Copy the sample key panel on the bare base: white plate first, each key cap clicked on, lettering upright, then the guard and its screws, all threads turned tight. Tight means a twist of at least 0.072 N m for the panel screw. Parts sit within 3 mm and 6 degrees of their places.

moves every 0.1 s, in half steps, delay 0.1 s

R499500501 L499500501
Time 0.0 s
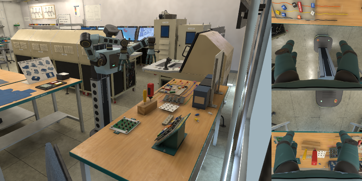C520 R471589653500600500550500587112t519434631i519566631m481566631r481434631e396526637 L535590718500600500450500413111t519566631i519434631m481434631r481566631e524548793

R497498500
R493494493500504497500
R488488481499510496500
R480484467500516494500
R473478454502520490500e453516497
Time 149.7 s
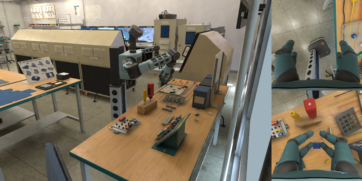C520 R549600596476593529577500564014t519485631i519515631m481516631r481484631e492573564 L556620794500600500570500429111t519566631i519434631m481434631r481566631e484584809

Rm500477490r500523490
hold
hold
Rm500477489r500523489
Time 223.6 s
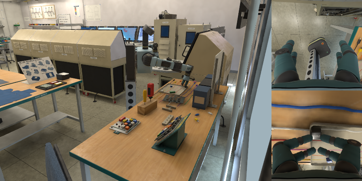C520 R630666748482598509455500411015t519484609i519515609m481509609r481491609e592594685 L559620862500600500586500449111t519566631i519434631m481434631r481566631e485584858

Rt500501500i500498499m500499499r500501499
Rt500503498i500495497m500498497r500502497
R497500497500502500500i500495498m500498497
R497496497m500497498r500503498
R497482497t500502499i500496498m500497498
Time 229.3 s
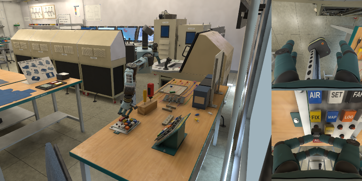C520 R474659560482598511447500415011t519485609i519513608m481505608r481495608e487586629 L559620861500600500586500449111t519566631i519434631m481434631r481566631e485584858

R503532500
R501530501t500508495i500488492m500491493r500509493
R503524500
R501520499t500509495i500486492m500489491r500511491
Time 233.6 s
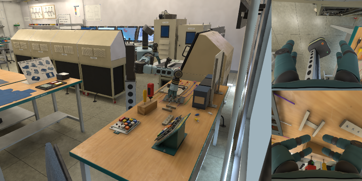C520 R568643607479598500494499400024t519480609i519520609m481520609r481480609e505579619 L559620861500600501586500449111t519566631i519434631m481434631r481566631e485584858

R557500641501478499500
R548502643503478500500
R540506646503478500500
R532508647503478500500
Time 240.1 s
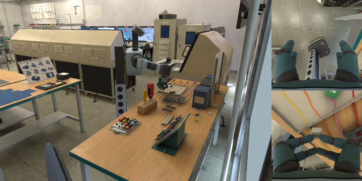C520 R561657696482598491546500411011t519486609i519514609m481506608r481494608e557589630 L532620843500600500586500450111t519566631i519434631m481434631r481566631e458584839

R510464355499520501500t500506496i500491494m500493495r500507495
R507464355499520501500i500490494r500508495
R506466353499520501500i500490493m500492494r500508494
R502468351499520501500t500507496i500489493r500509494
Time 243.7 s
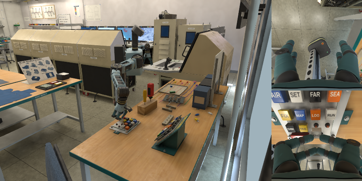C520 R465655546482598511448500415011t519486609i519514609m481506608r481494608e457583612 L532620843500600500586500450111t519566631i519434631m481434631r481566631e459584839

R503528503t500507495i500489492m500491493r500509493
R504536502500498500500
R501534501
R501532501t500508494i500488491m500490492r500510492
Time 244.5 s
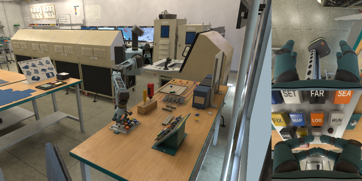C520 R465663547483598510448500414012t519487607i519515607m481505608r481495608e459587611 L532621844500600500586500450111t519566631i519434631m481434631r481566631e459584839

R500492497t500511492i500482488m500485486r500515486
R500490497t500513491i500480486m500484484r500516484
Rt500514489i500479483m500482483r500518482
Rt500515488
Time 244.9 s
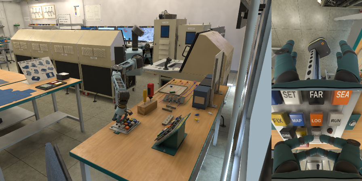C520 R465662546483598511448500414011t519486609i519513609m481505607r481495608e458586612 L532620842500600501586500450111t519566631i519434631m481434631r481566631e459584839

Ri500480481m500483483
hold
Rt500512491i500484487m500486488r500514488
R500494503t500504497i500494496m500495496r500505496
Rt500499500i500501500m500501500r500499500
Rt500496500i500503500m500503500r500497500
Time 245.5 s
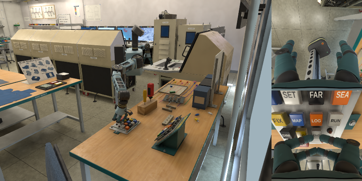C520 R465662546482598511448500414011t519486609i519513609m481506608r481495608e458585611 L532620842500600501586500450111t519566631i519434631m481434631r481566631e459584839

Rt500494500i500506500m500505499r500495499
R501498501i500505500m500511500r500489500
Rt500499500
Ri500501500m500507501
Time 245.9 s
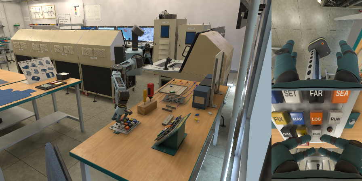C520 R465661546482598511448500414022t519480609i519518609m481513608r481487608e458585612 L532620843500600500586500450111t519566631i519434631m481434631r481566631e459584839

hold
Rr500498500
R501494501t500499500i500501500m500503500r500497500
R501482501
R508470503
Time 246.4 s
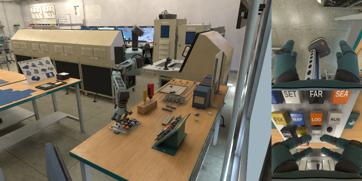C520 R465661546482598511448500414021t519481609i519519609m481518609r481482609e458585612 L532620843500600500586500450111t519566631i519434631m481434631r481566631e459584839

R536464516i500501500e488488508
R570464531500498500500
R601466548500494500500
R624470557501492501500e499486501
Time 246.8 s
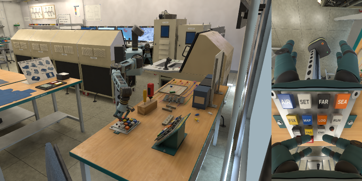C520 R470655549482598510449500414023t519480609i519520609m481520609r481480609e456583613 L532620843500600501586500450111t519566631i519434631m481434631r481566631e459584839

R635474563503492500500e510490490
R639476565503494500500e520496484
R636478568503494500500e528496477
R636478570501494499500e536500475 Le500496500
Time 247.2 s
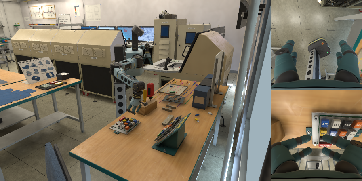C520 R493650559481598509453499412024t519480609i519520609m481520609r481480609e457580612 L532620843500600501586500450111t519566631i519434631m481434631r481566631e459584839

R634480575501492499500e545502469
R636480576501492499500e554502467
R633484582503492500500e562502464
R630484584503492500500e571504465
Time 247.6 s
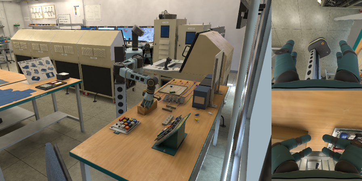C520 R521646574480598508458499409024t519480609i519520609m481520609r481480609e467580605 L532620843500600500586500450111t519566631i519434631m481434631r481566631e458584839

R627486590501492499500e578506466
R622488594501492499500
R618492601501492499500
R613492605501492499500
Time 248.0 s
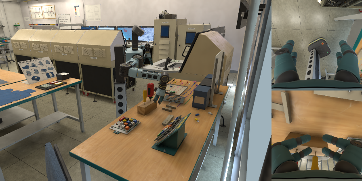C520 R541644588480598508462499408024t519480609i519520609m481520609r481480609e478580601 L532620843500600500586500450111t519566631i519434631m481434631r481566631e458584839

R608494610501492499500
R602496616501490499500
R594498623501490499500
R588498628501490499500
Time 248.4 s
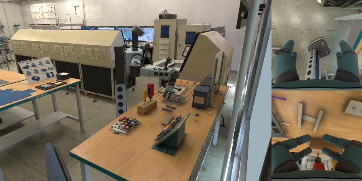C520 R560643607479597507467499406024t519480609i519520609m481520609r481480609e496580597 L532620843500600500586500450111t519566631i519434631m481434631r481566631e458584839

R580500633501492499500
R572502637501492499500
R564504640501492499500e612496530
R557506644501492499500e613492540
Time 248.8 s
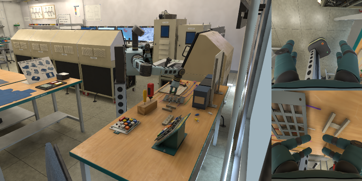C520 R577643634478597505473499404024t519480609i519520609m481520609r481480609e522580601 L532620843500600501586500450111t519566631i519434631m481434631r481566631e458584839

R548508646501492499500
R541508647501490499500
R534510649503490497500
R530512650503492497500
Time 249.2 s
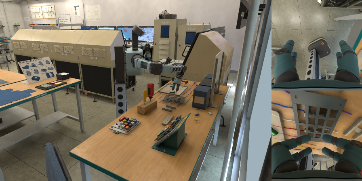C520 R585645657477597504478499402024t519480609i519520609m481520609r481480609e537579609 L533620843500600500586500450111t519566631i519434631m481434631r481566631e458584839

R522516651503492497500
R518516652501492499500e584506597
R514518653500492497500
R510520655502492496500
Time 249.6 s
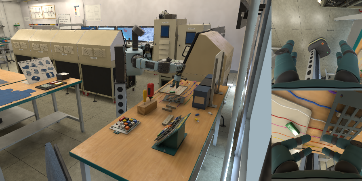C520 R589647684478597503483499401024t519480609i519520609m481520609r481480609e554581624 L533620843500600500586500450111t519566631i519434631m481434631r481566631e458584839

R505522653503492497500
R501524651503492497500
R500524650503494497500
R498526651503494497500
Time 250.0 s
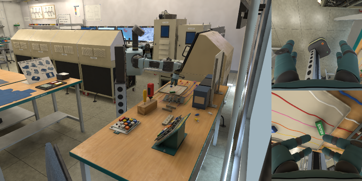C520 R591651712478597501489499401024t519480609i519520609m481520609r481480609e565584646 L532620843500600500586500450111t519566631i519434631m481434631r481566631e458584839

R497526650502494496500
R494524641502492496500
R494520614
R495514583503496497500
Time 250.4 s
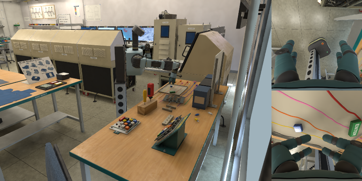C520 R591656739478598500493499400024t519480609i519520609m481520609r481480609e567588672 L533620843500600500586500450111t519566631i519434631m481434631r481566631e458584839

R498508545
hold
hold
hold
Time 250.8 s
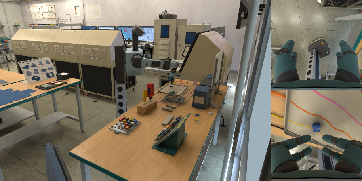C520 R590658750478598501495499400024t519480609i519520609m481520609r481480609e565590684 L532620843500600500586500450111t519566631i519434631m481434631r481566631e458584839

hold
hold
hold
R497498497
R496498496
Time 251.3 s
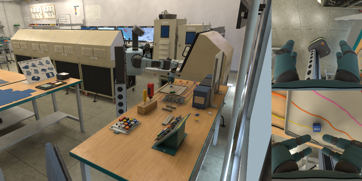C520 R590658750479598501495500400024t519480609i519520609m481520609r481480609e565590683 L532620843500600500586500450111t519566631i519434631m481434631r481566631e458584839

hold
hold
hold
R497518500
R496536498
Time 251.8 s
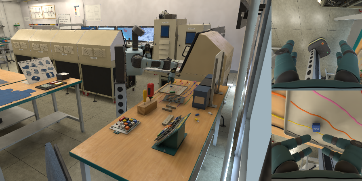C520 R590658750479598501495500400024t519480609i519520609m481520609r481480609e565590683 L532620843500600500586500450111t519566631i519434631m481434631r481566631e458584839

R496544498
R499538499t500505500i500495500m500495500r500505500
R499524499
R499510499500500497500t500505500i500495500
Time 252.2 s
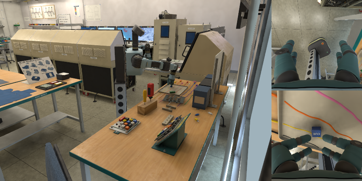C520 R590665750479598501495500400022t519481609i519519609m481519609r481481609e564593684 L532620843500600500586500450111t519566631i519434631m481434631r481566631e458584839

Rt500505500i500495500m500495500r500505500
Rt500499500i500501500r500505500
Rm500495501
R497500497i500500499m500495500r500505500
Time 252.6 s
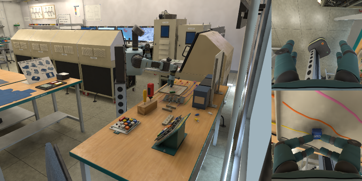C520 R590666750480598501495500400014t519486609i519516610m481514609r481487609e564594685 L532620843500600500586500450111t519566631i519434631m481434631r481566631e458584839

Rm500495500r500505500
Rm500495500r500505500
Rm500495500r500505500
Rt500501500i500498499m500499499r500501499
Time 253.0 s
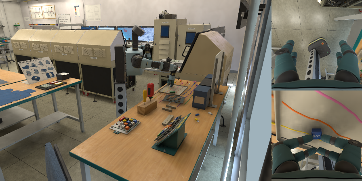C520 R590666750480598501495500400016t519484609i519516609m481508609r481492609e564594684 L532620843500600500586500450111t519566631i519434631m481434631r481566631e458584839

Rt500503499i500496498m500498497r500502497
R499496499
R497482497i500496499m500497498r500503498
R498466491500502500500t500502499i500497499
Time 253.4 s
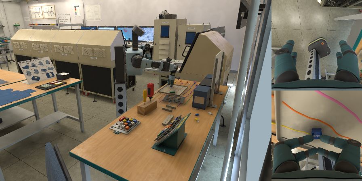C520 R590666750480598501495500400012t519486608i519514608m481507608r481494607e564593684 L532620843500600500586500450111t519566631i519434631m481434631r481566631e458584839

R500456470500510500500i500496498m500496498r500504498
R501456442500518500500t500503499
R501460404501530501500t500504498i500495497m500495497r500505497
R501464374501540501500i500494497
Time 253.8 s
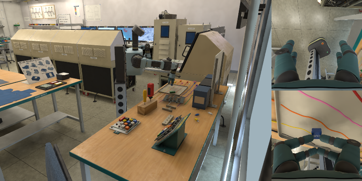C520 R590658743481598502487500401011t519486608i519514608m481506608r481494608e566590677 L532620843500600500586500450111t519566631i519434631m481434631r481566631e458584839

R500464358500548503500t500505497i500493496m500494496r500506496
R499466351500550503500i500492495m500493496r500507496e479472353
R497466350499550501500i500491494m500493495r500507495e463470357
R495470350499552501500t500506497m500492495r500508495e447476361
